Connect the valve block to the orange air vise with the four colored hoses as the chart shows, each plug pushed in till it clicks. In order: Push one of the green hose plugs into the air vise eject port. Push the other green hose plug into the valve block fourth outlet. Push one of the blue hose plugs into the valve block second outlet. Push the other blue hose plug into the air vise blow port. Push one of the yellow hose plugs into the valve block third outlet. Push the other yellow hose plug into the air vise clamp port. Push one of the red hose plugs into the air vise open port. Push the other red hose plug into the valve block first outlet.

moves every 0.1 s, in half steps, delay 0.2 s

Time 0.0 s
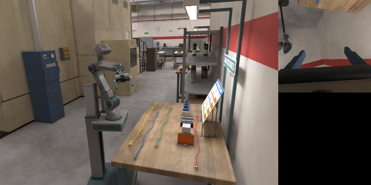C516 R468586600521550416598486516110e389562705

hold
R502500500
R508502502502500496500
R516506505504502492500
R527510509507502486500
R539514512511504479500e509492487
R549518517513506475500e513490483
R559522523516506471500e519488481
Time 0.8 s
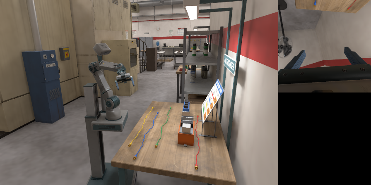C516 R473588601524551417596477514110e391560703

R568526528520508465500e521486481
R574530532524510461500e525486479
R578534538528512460500e529486478
R581538546534514458500e531484476
R583542553538516456500e533484476
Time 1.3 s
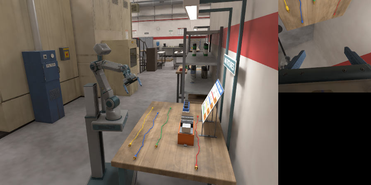C516 R491595609535556425585447499110e397557698

R583546559540518458500e537484476
R584548565544520459500e539486476
R580550570548524459500e541488478
R574552574550526461500e541488478
R570552578550528465500e543488480
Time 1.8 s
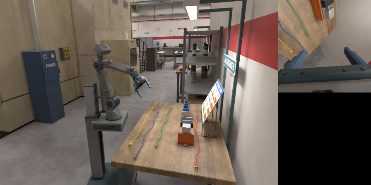C516 R514607624547565441554426461110e408552692

R565552581552528469500e543490482
R559552581552528471500e541492484
R551550581551530475500e541494486
R544548578549530479500e539496488
R538544574547528483500e537498490
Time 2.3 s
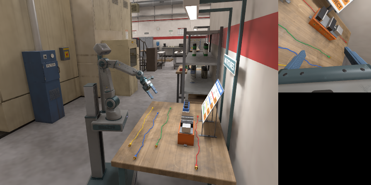C516 R532621646555573460516444419110e420550687

R530540570543528488500e535498490
R526536565539526490500
R521532557536522492500
R515528549530520494500
R510522539524518497500
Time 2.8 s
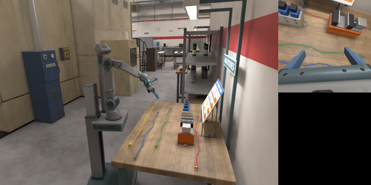C516 R541633665557579476486481403110e429549685

R508518532518512497500
R507512522514508497500
R503506512
R500502504502502500500
hold
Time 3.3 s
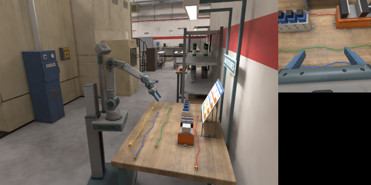C516 R543638674557581484473500404110e433549685

hold
R500500498500500500460
R499504488500504500460
R496510470500512500460
R493522438500526500462
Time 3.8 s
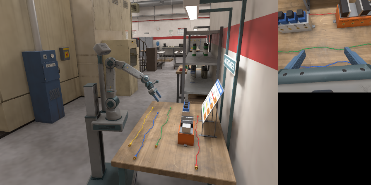C516 R543638673556581483471500404074e433549685

R489530408500538500500
R488538393500544500500
R486542387500546500500
R486542385500548500500
R484542385500548500500
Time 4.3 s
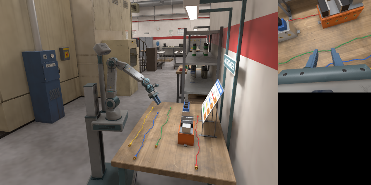C516 R540647649547581465441500420036e441550681

R484542385498546502500
R484544387498546502500
R482546389500546500500
R482548391500546500500
R482548391500546500500
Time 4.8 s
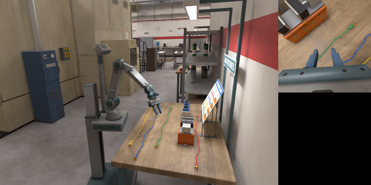C516 R536658621529582450414500449036e458554672

R482550391498546500500
R480554395498546500500
R482556399500546500500
R482560401500546500500
R481564407500544500500
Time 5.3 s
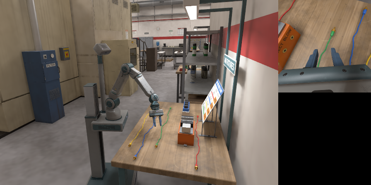C516 R531673589502582442400500495036e477565660

R484562427500536500500e549558445
R489554449498526500500e536550456
R492536470498514498500e523532477
R497520488
R500506496
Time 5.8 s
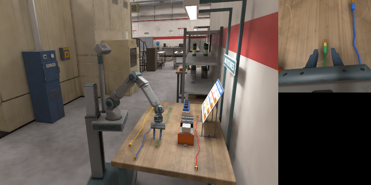C516 R527688571485581444403499524036e490579647

hold
hold
hold
hold
R500504500500502500500
R498508498
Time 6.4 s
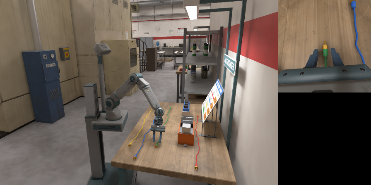C516 R527689570486581444403500525036e490580647

R498512498500502500500
R498512498500504500500
R498512498
R498510498500504500500
R498510498
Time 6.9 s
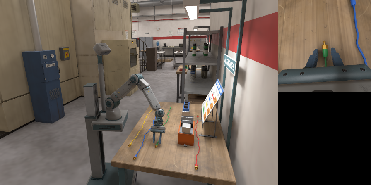C516 R526692570484581444404500527036e492582646

R500512500
R500512500
R500510500
R500510500
R500510500
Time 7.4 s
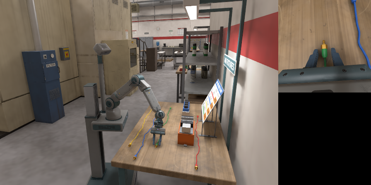C516 R526695569484581444404500529036e494584646

R500500500
hold
hold
hold
hold
hold
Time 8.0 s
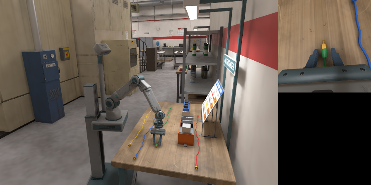C516 R526695569484581444404500529036e494584646

hold
R500498500
hold
hold
hold
R500500500500500500464
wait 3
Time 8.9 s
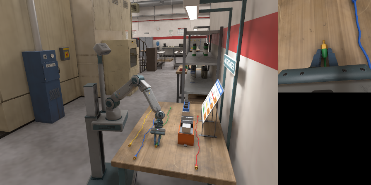C516 R526695569484581444404500529015e494584646

R500498500
R500492500
R502478502500496500500
R504464506500490500500
R511454511500478500500
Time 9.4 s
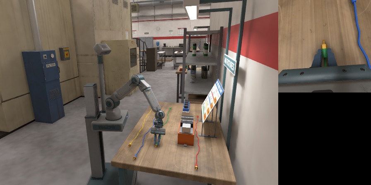C516 R526693570484581444404500527015e493583646

R517452519500464500500
R522458529500454500500
R526464537500450500500
R528472542502448502500
R531480546502448500500
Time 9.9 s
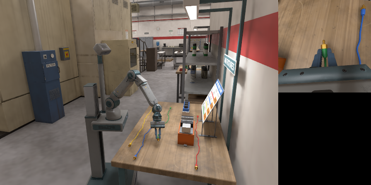C516 R531681576504581442400500493015e484572652

R531488548500448500500
R533494552500448500500e479482513
R533498552500450500500e485486511
R531504550500450500500e497492518
R533510550500448500500e522502539
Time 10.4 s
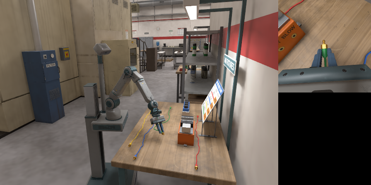C516 R540678589531581451415499447015e477566657

R535514550502450500500e539510548
R537518544500450500500
R538522536500450500500
R544522526500452498500
R545522514500458500500
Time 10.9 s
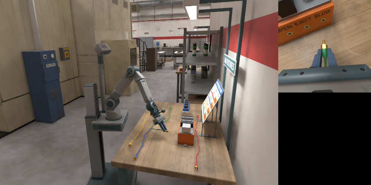C516 R551683603551582473454499411015e485569664

R544516506500470500500
R536506498502484500500
R524500495
R512500495
R506500498
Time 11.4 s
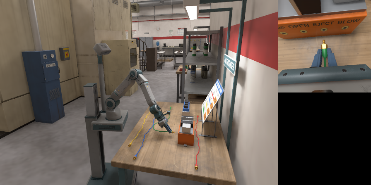C516 R560686603555582484472500404015e490574659

hold
hold
hold
hold
hold
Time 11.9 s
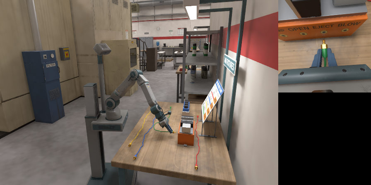C516 R561686603555582484472500404015e491575659

hold
hold
hold
hold
hold
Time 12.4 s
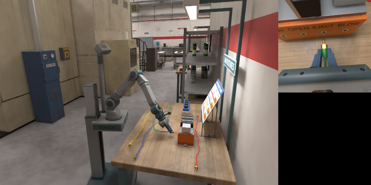C516 R561686603555582484472500404015e491574659

hold
hold
hold
hold
hold
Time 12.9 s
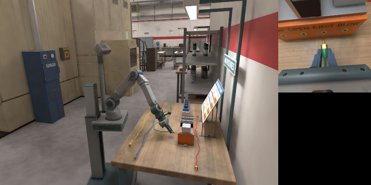C516 R561686603555582484472500404015e491574659

hold
hold
hold
hold
hold
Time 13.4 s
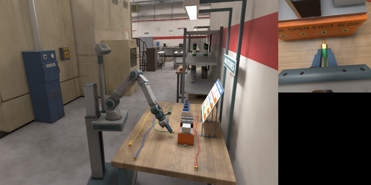C516 R561686603555582484472500404015e491574659

hold
hold
hold
hold
hold
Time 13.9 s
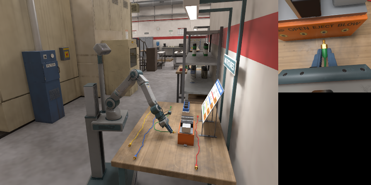C516 R561686603555582484472500404015e491574659

hold
hold
hold
hold
hold
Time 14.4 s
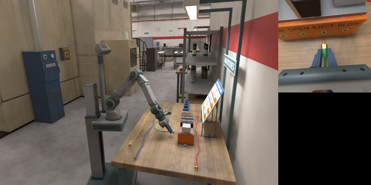C516 R561686603555582484472500404015e491574659

hold
hold
hold
hold
hold
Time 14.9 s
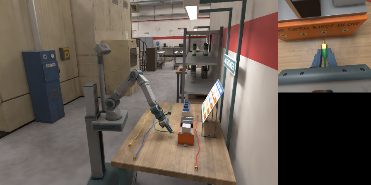C516 R561686603555582484472500404015e491574659

hold
hold
hold
hold
R506494496
R514490493
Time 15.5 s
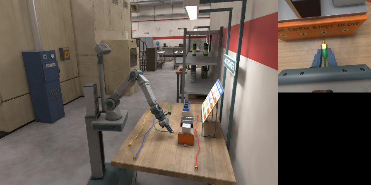C516 R561686603555582484472500404015e491574659

R518492493
R520498495
R518500495
R516500495
R516500495
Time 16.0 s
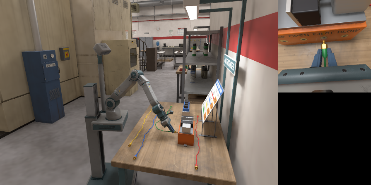C516 R565685601555582484472500404015e493576660

R514500495
R510498497
hold
R506500500498498498500
hold
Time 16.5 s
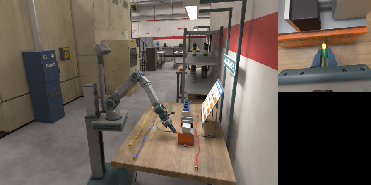C516 R567685600555582484472500404015e494578660

hold
R516498497
R526498495
R528500492
R530500492
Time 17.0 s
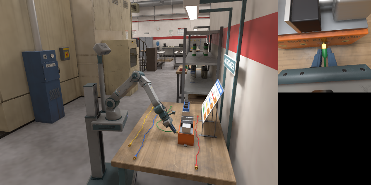C516 R569685600555582484473499404015e495579660

R526500495
hold
R514500497
R506500500
hold
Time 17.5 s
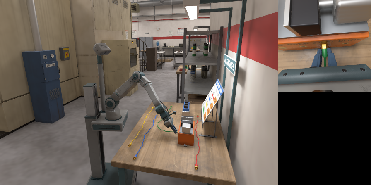C516 R570685600554582484473499404015e496579660

R506498500500500498500
hold
hold
R502498502
R500498502500500498521
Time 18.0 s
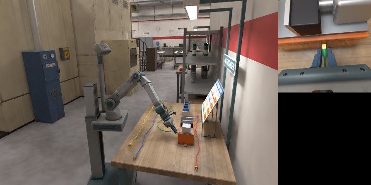C516 R570685600555582484472499404015e496579660

hold
hold
R498500500
R498498500
R492488502
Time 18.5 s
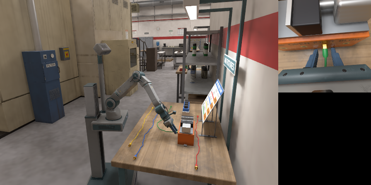C516 R570685600555582484472500404036e495579660

R487478511
R480462541
R476452577500498500500
R484460607500492500500
R497474624500484500500
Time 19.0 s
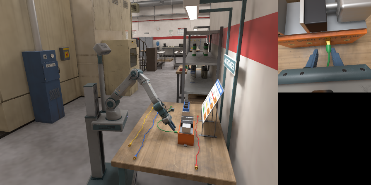C516 R566677609556581484473500404036e488571666

R507486632500474500500
R512490634500466500500
R514494633500462500500
R515496633500462500500
R518498635500462500500
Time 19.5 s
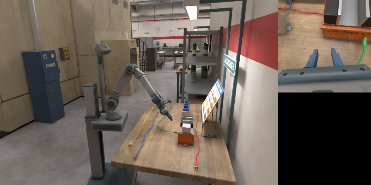C516 R567672644558581498498499400036e480563677

R518500635502462500500
R517500633502462500500
R519500631500464500500
R519502633500464500500
R519504633502462500500
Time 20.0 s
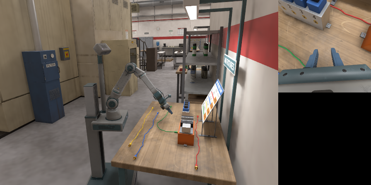C516 R572672681555581518533499406036e480563685

R519506631502462500500
R521506631500464500500
R521506631500464500500
R521508631502462498500
R519510629502462498500
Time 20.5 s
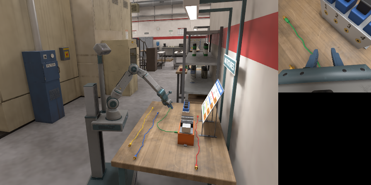C516 R578674721544581538566499425036e486568696

R519512629502464500500e536540540
R521514629502464500500e538548542
R521518627502464500500e541554546
R521524625500462500500e543564550
R521530619500464498500
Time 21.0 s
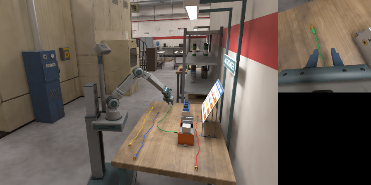C516 R584678753530581551586500450036e496580709

R517542593502472498500
R512546565502480500500
R506536534502490500500
R503522510
hold
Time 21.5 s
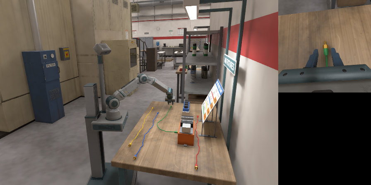C516 R588688776517581557596500472036e505597719

hold
hold
hold
R500502498
R502508500
R502512502
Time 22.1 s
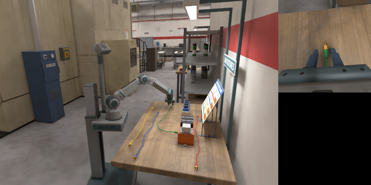C516 R588689776517580557596500471036e506598718

R504510502
R504508500
R504510500
R502512500
R500512500
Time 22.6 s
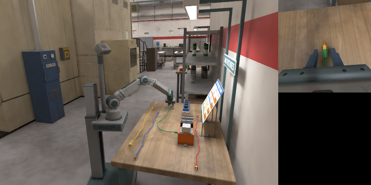C516 R589693776517580557596500471036e507600719

R498510500
R500510500
R500512500
R500512498
R500500500
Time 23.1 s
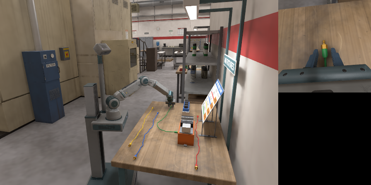C516 R589695776517580557596500471036e508602719

hold
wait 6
R500498498
hold
hold
hold
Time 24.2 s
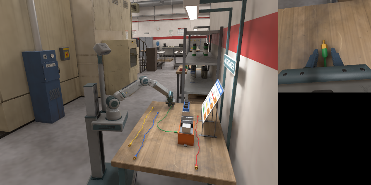C516 R589695776517580557596500471036e508602719

R500500500500500500464
hold
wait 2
R500498500
R500490500
R498478496
